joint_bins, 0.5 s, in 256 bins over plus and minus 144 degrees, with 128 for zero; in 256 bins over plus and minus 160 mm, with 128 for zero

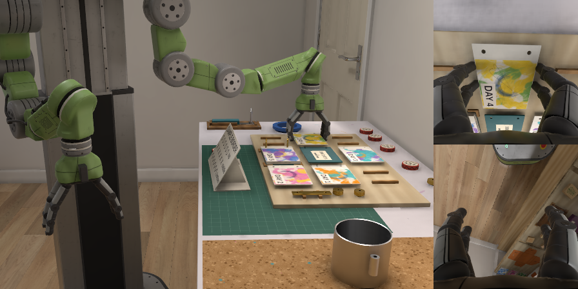R joints -10 -32 67 79 118 150 38, 404 -140 30, 0 0 -100, 0 100 0, 126, tips 18 -74 147, 18 74 147, -18 74 147, -18 -74 147. L joints 84 5 57 42 132 131 -68, 136 680 26, 0 0 -100, 45 90 0, 96, tips 18 56 147, 18 -56 146, -18 -56 146, -18 56 146. Torso joints 666. Base. Camera 1339 -315 490, -84 45 -31, 47 88 0

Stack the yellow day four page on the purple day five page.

128 128 128 128 128 128 128 255 128 128 128 128 128 128 128 128 128 128 128 128 127 125 135 127 123 135 124 164 128 128 128 128 128 128 128 128 128 128 128 128 128 128 128 128
